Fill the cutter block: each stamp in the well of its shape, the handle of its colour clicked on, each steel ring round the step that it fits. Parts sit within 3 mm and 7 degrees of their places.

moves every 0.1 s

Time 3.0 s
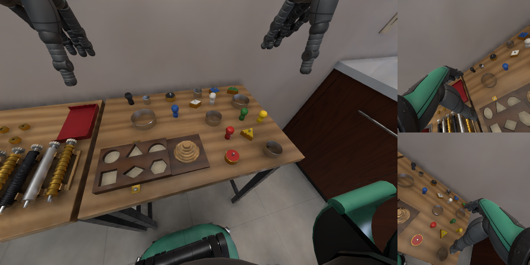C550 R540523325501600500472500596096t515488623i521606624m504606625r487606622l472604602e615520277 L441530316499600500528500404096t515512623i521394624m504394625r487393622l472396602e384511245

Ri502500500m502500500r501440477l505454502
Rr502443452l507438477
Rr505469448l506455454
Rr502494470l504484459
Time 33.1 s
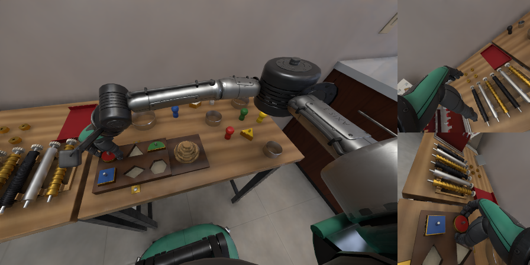C550 R435590302500600500403500523053t515513624i524581625m507581625r490542557l478541551e541535314 L361542277500600500528500404096t515512623i521394624m504394625r487393622l472396602e379532180

Ri499503500r500499504l501499504
Rl501498504
R501494500t500499500r500498503l500500504
R501480502i500501500r500498503e502488501
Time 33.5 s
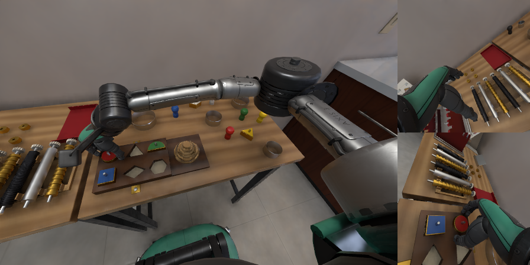C550 R435589302500600500403500523060t515509624i524584625m507584625r490540562l479539557e542535314 L361542277500600500528500404096t515512623i521394624m504394625r487393622l472396602e379532180

R504472510500502500500t500503500i500499500m500499500r500500504l500500503e506484501
R511475527500504500500t500508500i500497500m500497500r500501502l501500500e514488501
R518484541500506500500t500502500i500499500m500499500r500501502l501500501e521494501
R521493546500507500500t500499500e522499501
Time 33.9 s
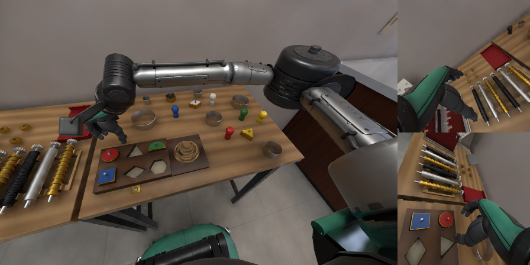C550 R439579313500600500404500528053t515514624i524582625m506582625r490540565l479539559e547530315 L361543277500600500528500404096t515512623i521394624m504394625r487393622l472396602e379532180

R521497548500507500500e520501501
R520499548500507500500e517502500
R520499547500507500500e516502499
R520499547500506500500e512501499
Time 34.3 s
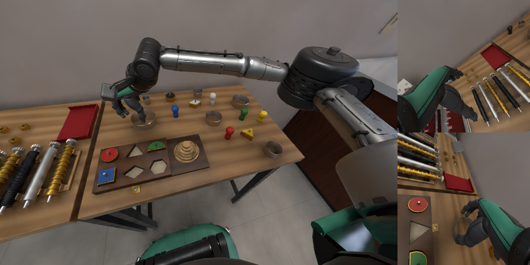C550 R448579333500600500408500538057t515512624i524583625m507583625r490540566l479539560e555531315 L361542277500600500528500404096t515512623i521394624m504394625r487393622l472396602e379532180

R520499547500506500500e508502500
R520499548501507500500e506502500
R520499547501507500500e505501499
R521498547501507500500
